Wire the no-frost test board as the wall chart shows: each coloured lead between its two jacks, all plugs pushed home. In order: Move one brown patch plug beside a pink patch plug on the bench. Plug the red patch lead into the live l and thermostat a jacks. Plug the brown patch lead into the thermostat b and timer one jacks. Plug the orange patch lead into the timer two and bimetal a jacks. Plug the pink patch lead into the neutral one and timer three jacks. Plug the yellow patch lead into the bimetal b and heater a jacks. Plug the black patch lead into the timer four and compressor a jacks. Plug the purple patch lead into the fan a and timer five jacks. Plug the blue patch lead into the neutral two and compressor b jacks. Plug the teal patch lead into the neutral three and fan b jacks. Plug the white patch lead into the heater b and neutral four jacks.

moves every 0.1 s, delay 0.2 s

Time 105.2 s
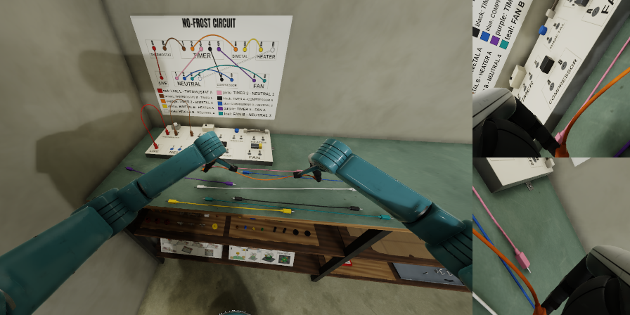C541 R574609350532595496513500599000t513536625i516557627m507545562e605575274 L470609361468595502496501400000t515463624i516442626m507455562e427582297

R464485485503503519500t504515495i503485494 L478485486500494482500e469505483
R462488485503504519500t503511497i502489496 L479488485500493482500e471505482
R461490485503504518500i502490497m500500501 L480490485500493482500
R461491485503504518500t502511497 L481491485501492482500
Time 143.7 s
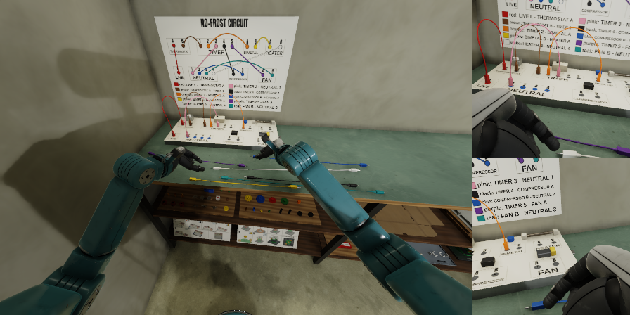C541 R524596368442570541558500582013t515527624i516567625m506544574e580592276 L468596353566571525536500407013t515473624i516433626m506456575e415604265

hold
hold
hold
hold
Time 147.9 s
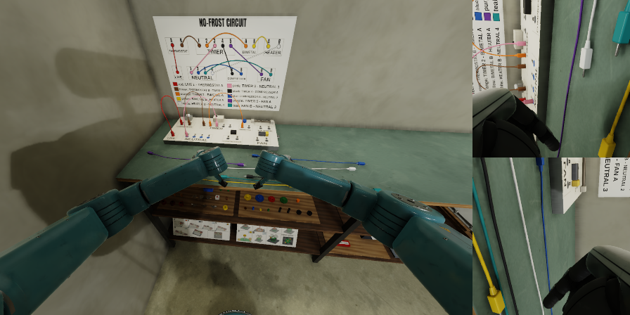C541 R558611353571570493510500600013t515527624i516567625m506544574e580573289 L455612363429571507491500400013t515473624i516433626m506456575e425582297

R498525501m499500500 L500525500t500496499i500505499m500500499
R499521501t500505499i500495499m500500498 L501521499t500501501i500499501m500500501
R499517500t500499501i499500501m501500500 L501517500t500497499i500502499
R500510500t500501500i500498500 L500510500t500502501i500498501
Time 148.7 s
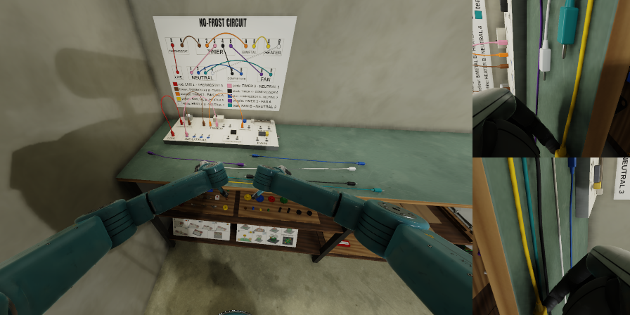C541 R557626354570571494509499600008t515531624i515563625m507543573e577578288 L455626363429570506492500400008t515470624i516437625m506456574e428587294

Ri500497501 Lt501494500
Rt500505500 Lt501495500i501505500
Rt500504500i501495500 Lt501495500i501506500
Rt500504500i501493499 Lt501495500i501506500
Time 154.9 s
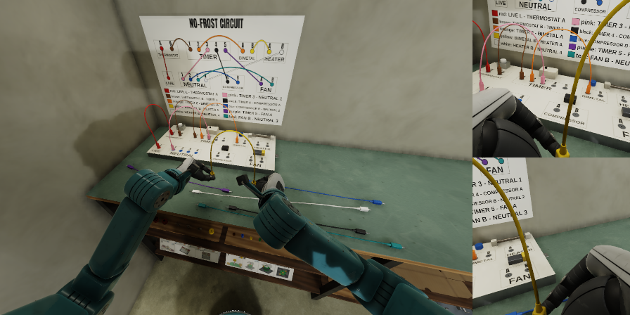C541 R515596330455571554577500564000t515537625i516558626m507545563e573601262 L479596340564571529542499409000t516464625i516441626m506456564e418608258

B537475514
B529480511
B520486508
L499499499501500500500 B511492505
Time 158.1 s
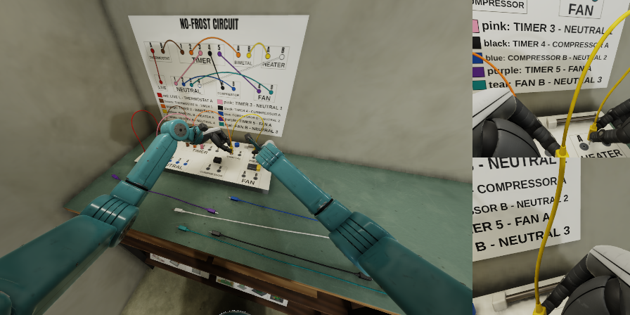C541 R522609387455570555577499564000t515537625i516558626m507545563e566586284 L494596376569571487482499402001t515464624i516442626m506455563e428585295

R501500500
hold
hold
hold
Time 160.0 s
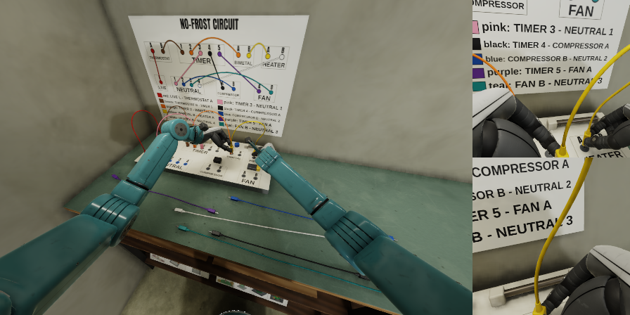C541 R522614389454570555577500564000t515538624i516558626m507545563e563585285 L494596377569571487482499402001t515464624i516441626m507455564e428584295

R500510500
R500510500
R500513500
R499516500
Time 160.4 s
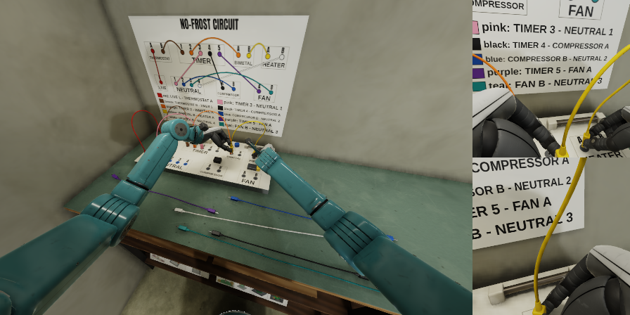C541 R522615389454570555577500564000t516538624i516558626m507545563e563585285 L494596377569571487482499402001t515464624i516441626m507455564e428584296

R500518500
R500515500
R500514500
hold
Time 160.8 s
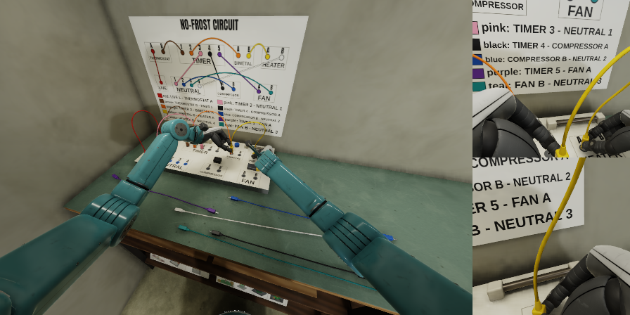C541 R522617390454569555577500564000t516538624i516558626m507545563e562586285 L494596377569571487482500402001t515464624i516441626m507455564e428584296

hold
R500507500499500500500
R500501500500500500500t502524490i505473488
R500500500t500508497i501490497e503498501
Rt501500500i500501500
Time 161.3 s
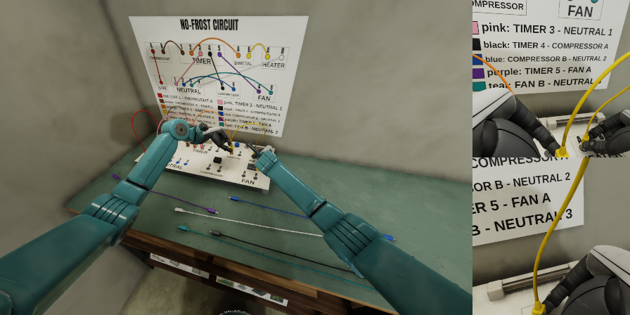C541 R522617390454569556577500564000t516538624i516558626m507545563e563586284 L494596377569571487482499402001t515464624i516441626m507455564e428584296

Rt501499500
Rt501499500i500502500
R500501501t500498500i500502500
Rt500495499i500505499m500500502
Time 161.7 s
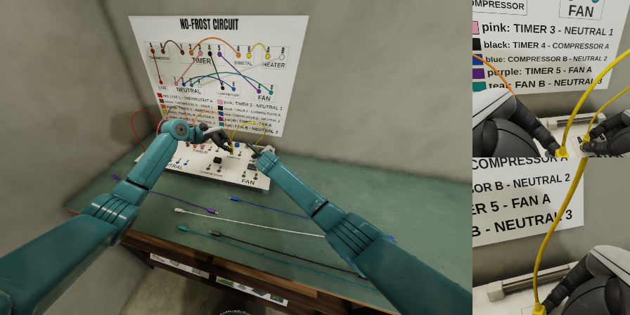C541 R522616389454569556577499564001t516536625i516560627m507545563e564586284 L494596377569571487482499402001t515464624i516441626m507455564e428584296

Rt499490500i499508499
Rt499492500i499506499m499499507
Ri499503499m499499504
Rm499499507
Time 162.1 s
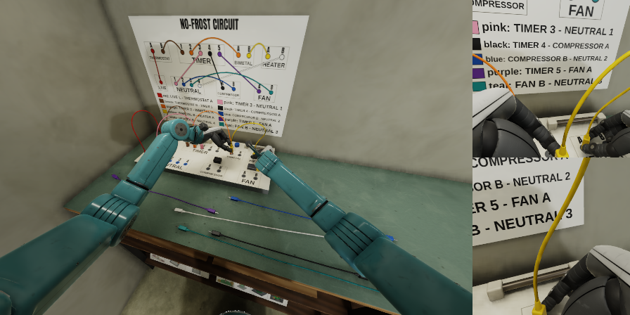C541 R522617389454569556577500564008t516532624i516565626m507545564e564586284 L494596377569571487482499402001t515464624i516441626m507455564e428584295

Ri500499500m500500505
R500499499m500500505
R503493495
R507486490m500500502
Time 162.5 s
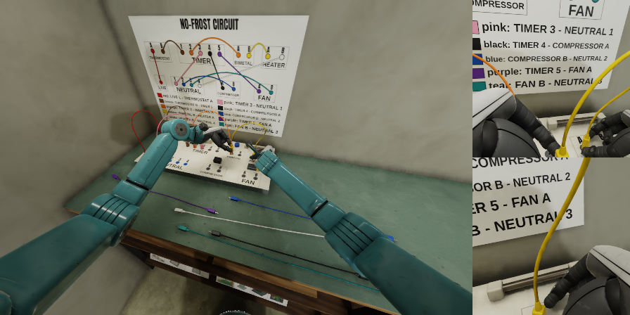C541 R522617389454569556577500564014t515526624i515568625m506543571e564586284 L494596377569571487482499402001t515464624i516441626m507455564e428584295

R508482486
R505481481499500499500
R501479475498500499500
R498477469
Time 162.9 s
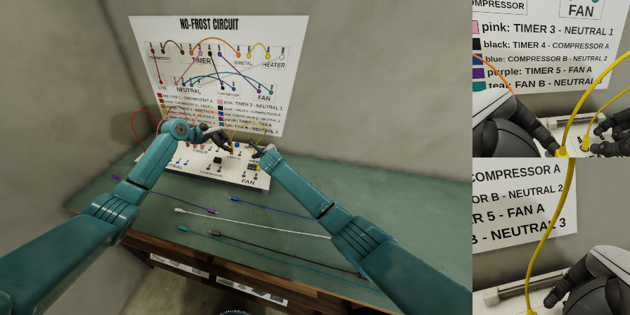C541 R524612386454569556577499564014t515526624i515568625m506543574e568588282 L494596377569571487482499402001t515464624i516441626m507455564e428584295

R497475463e515507491
R496475458e514507490
R496481454e513509488
R499487453e512511485
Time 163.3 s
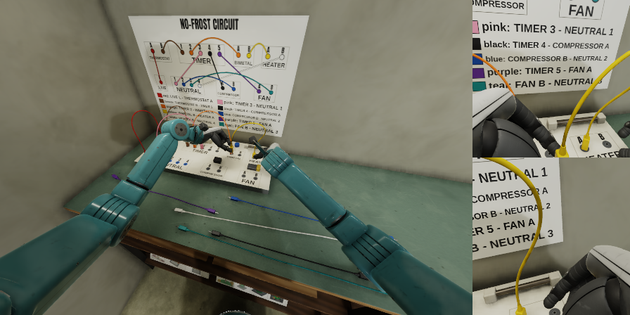C541 R525604375455570555577500564014t515526624i515567625m506543574e574591279 L494596377569571487482499402001t515464624i516441626m507455564e428584295

R511493459e518510482
R525496467e526507480
R539498476e536502478
R548498482e542497475
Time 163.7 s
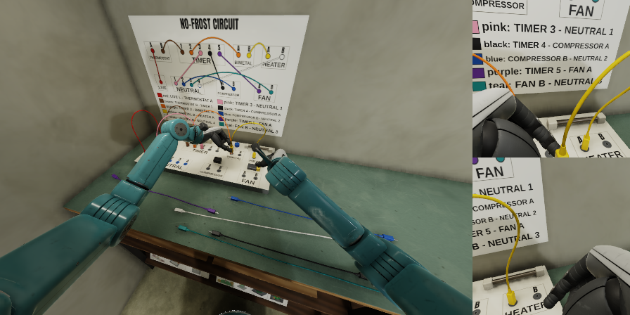C541 R525596355455570555577500564014t515526624i515567625m506543574e580595272 L494596377569571487482499402001t515464624i516441626m507455564e428584295

R553497486e544493473
R554496486e544490470
R554497485e544486468
R550496486e540483468
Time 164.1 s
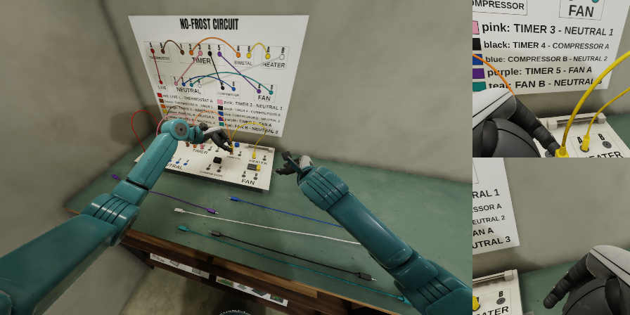C541 R544595346455570555577500564014t515526624i515567625m506543574e596594262 L494596377569571487482499402001t515464624i516441626m507455564e428584295

R531498491e525487479
R512499497e509494493
hold
hold
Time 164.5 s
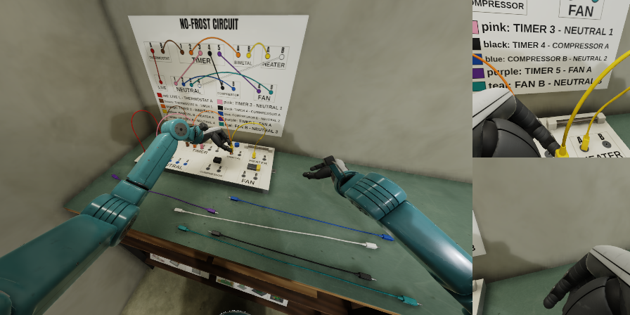C541 R562593341454570555577500564014t515526624i515567625m506543574e612588250 L494596377569571487482499402001t515464624i516441626m507455564e428584296

hold
R499500500 L499500500
R497500501 L497500500 B499499499
R495501502 L494500501 B499497498
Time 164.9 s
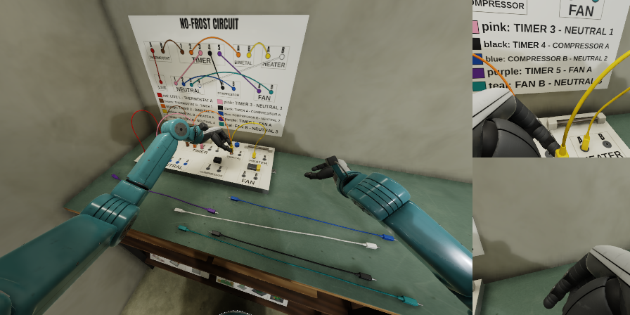C541 R563593341455570555577500564014t515526624i515567625m506543574e612588250 L494596377569571487482499402001t515464624i516441626m507455564e428584295

R493500502 L492500500 B500496497
R491500503500499500500 L490500501500499500500 B500494496
R489500504 L487501501 B500493496
R487500504500499500500 L485500501500499500500 B499491495
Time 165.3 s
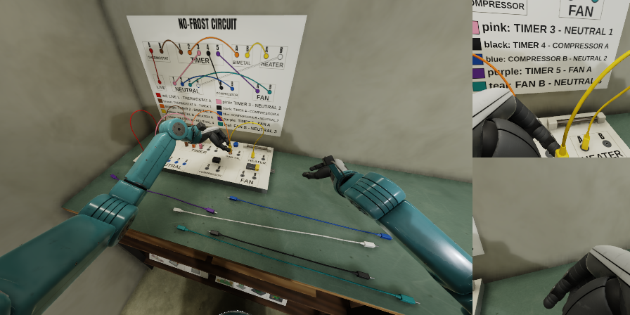C541 R561593341454570555577500564014t515526624i515567625m506543574e611589251 L492596377569571487482499402001t515464624i516441626m507455564e427584295

R484500504500499500500 L483500501500498500500 B499490494
R482500505500498500500 L481500501 B499489493
R481500505 L479500501500499500500 B499488492
R479500505500498500500 L477500501500499500500 B499487492
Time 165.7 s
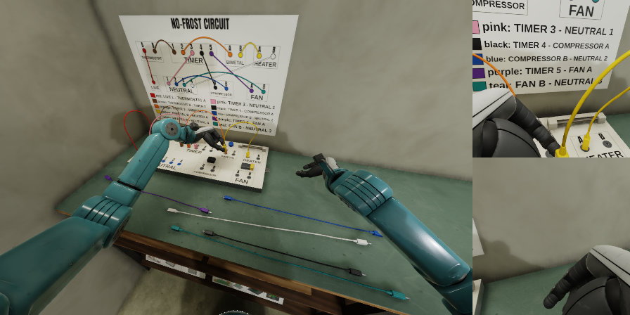C541 R555593343454570554576500565014t515526624i515567625m506543574e607591255 L486596377570571489485499401001t515464624i516441626m507455564e424585294

R478500505500498500500 L475500501500498500500 B499486491
R476500506500498500500e484501514 L474500501500498500500 B499486491
R475500506500498500500 L473500501500498500500 B499485491
R474500506500498500500 L472500500500498500500 B499484490
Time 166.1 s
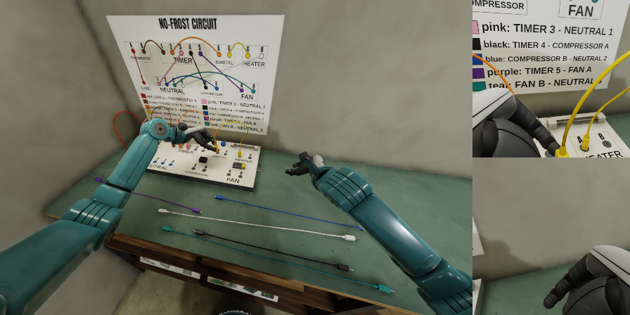C541 R547593345452571552574500567014t515526624i515567625m506543574e600593260 L476596378570571490487500401001t515464624i516441626m507455564e419585292

R474501506500498500500 L471500500500498500500 B498484490
R474500506500498500500 L471500500500498500500 B498484490
R472499505500498500500 L469500500500497500500 B499483489
R472500505500498500500e481499513 L470501500 B499483489
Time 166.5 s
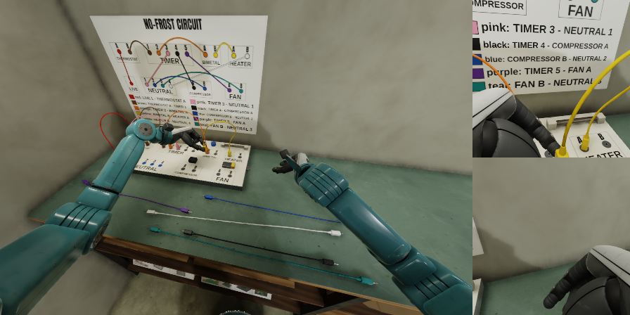C541 R536594348451571551572500569014t515526624i515567625m506543574e592594265 L465596378570571492489500401001t515464624i516441626m507455564e413584290

R474501506500498500500 L472500500500498500500 B498484490
R474500505500497500500 L471500499500498500500 B498484490
R473499504 L471500499500498500500 B499484490
R475500504500498500500 L473500499500498500500t502493498 B499485491
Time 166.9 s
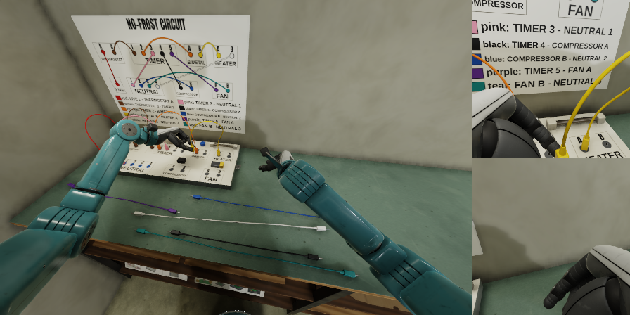C541 R526594350450571550570500571014t515526624i515567625m506543574e585594270 L454597378570571494492500400001t515464624i516441626m507455564e409584288

R477500504500498500500 L475500499500498500500 B499486491
R477499503 L475500498500498500500 B499486491
R478500503500498500500e486497507 L477500498 B499487492
R481501503e488497507 L480500499500499500500 B499488493
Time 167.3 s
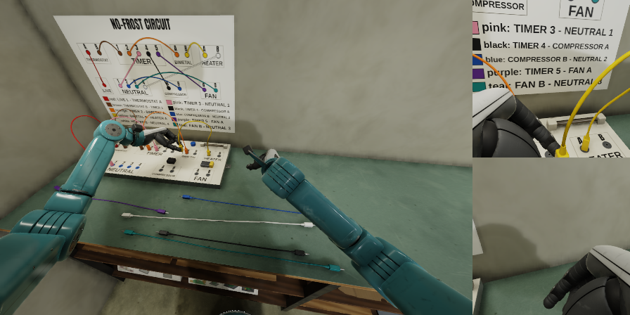C541 R514594352448571548568500574014t515526624i515567625m506543574e576594274 L441596378571571497496500400001t515464624i516441626m507455564e403582285

R483500502e489498505 L482500499500498500500 B499490493
R484499502501499500500e489498504 L483500499 B499491494
R486499502 L485500499 B499492495
R489500501500499500500 L488500499500499500500 B500493496
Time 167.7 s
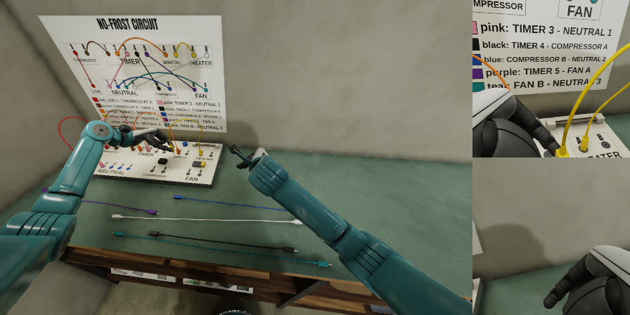C541 R507594353447571547566500575014t515526624i515567625m506543574e571593277 L433596377571570498497500400001t516464624i516441626m507455564e401581284

R492501501 L491500500 B500495497
R494501501500499500500 L493500500 B500496498
R495500500 L495500500 B500497498
hold
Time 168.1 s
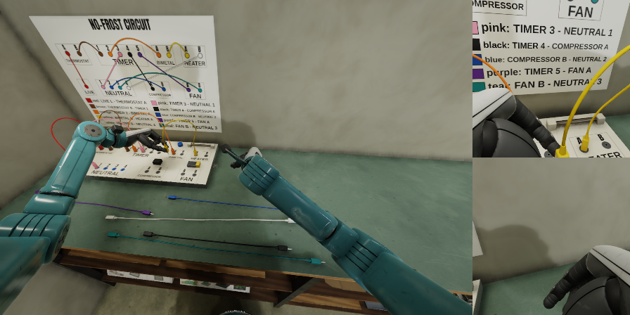C541 R501593353447571546565499576014t515526624i515567625m506543574e567592278 L427596377571571499499500400001t516464624i516441626m507455564e398580283

hold
hold
hold
hold
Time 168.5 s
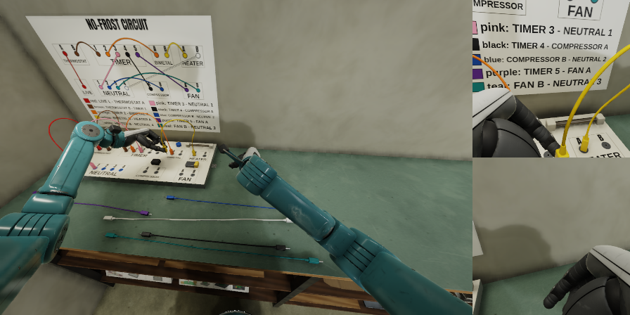C541 R500593353446571546565499576014t515526624i515567625m506543574e566592278 L426596377571570499499500400001t516464624i516441626m507455564e398580283

L500501499500492500500
L500501499500484501500
L501501498500481501500
L502500498500481500500t501491497i501508498
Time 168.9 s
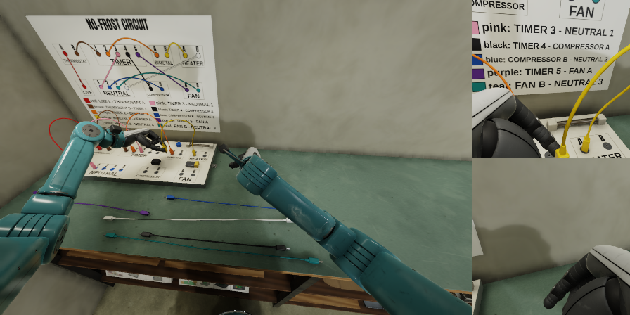C541 R500593353446571546565499576014t515526624i515567625m506543574e566592278 L426597377571571502503500400001t516464624i516441626m507455564e398581282

L502501498500481500500t501490497i502509497
L501501498500480501500t501488496i502511496m500500499
L502501499500480500500t501488496i502513496
L503502500500481500500t501486495i502514495
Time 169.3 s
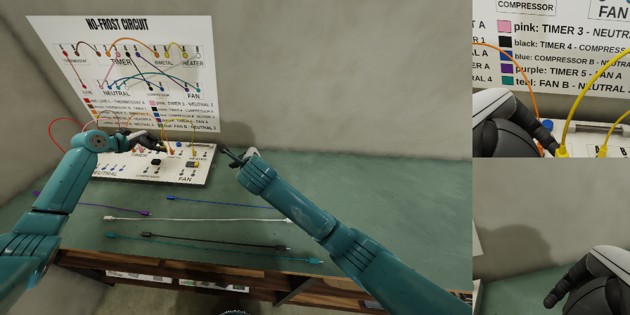C541 R500593353446571546565499576014t515526624i515567625m506543574e566592278 L426597377567571521530500405000t516463624i516441626m507455564e396586274

L503502500500481500500t501487496i501512496
L502502500500480500500t501492498i501508498
L502502501500480500500t501493498i501507498
L503503501500480500500
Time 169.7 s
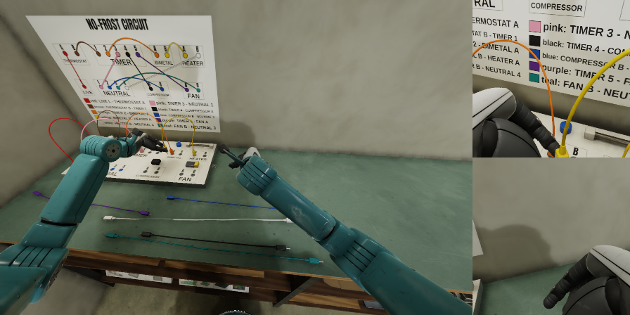C541 R500593353446571546565499576014t515526624i515567625m506543574e566592278 L427597377558572539556500417000t515463624i516442626m507455563e399592272

L504502502500481500500t501491497i501509497
L504503502500481500500t501490496i502511496
L504503503500480500500t501488496i502512496
L504504503500480500500t501487495i502513495
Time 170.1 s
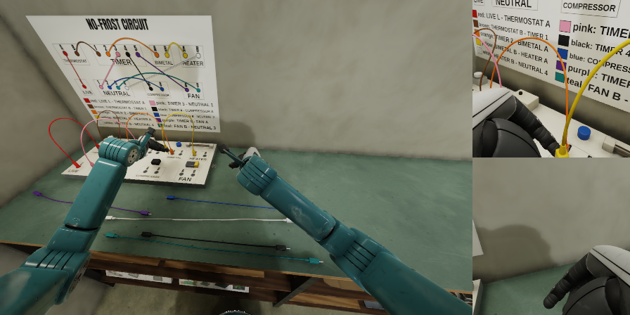C541 R500593353446571546565499576014t515526624i515567625m506543574e566592278 L427598378545571554577500436000t515463624i516441626m507455563e408597272

L505504504499481501500t501485495i502514495
L505504505499481501500t502487496i502512496
L505504505500480500500t502489497i502511497
L505505506500480500500t501491497i501509497
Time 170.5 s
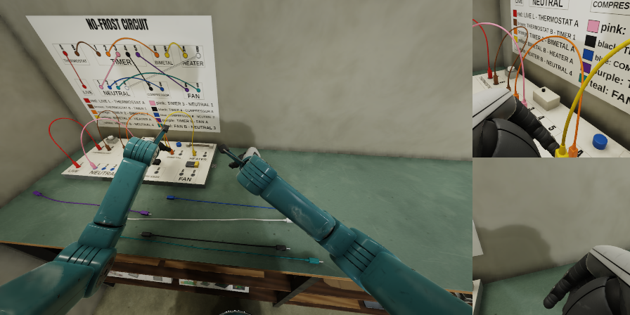C541 R500593353446571546565499576014t515526624i515567625m506543574e566592278 L428600380528572564591500460000t515463624i516442626m507455563e419599276

L505506508500480500500t501494498i501507498e521491517
L506508510500481500500e514485521
L506509512500481500500m500500501e512481524
L507510514500481500500e517479525
